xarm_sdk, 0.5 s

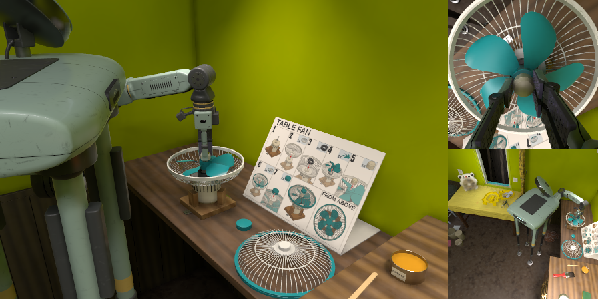R 456 -377 193, -1 0 -100, 99 -13 -1, 29. Base. Camera -662 -309 664, 92 -11 -38, -12 -99 -2
arm.set_servo_cartesian([456.2, -376.9, 192.5, -179.7, 0.2, 82.8])
arm.set_gripper_position(207)
base.move(0.0, 0.0, 0.0)

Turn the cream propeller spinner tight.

arm.set_servo_cartesian([458.5, -375.4, 192.6, -180.2, 0.1, 106.5])
arm.set_gripper_position(293)
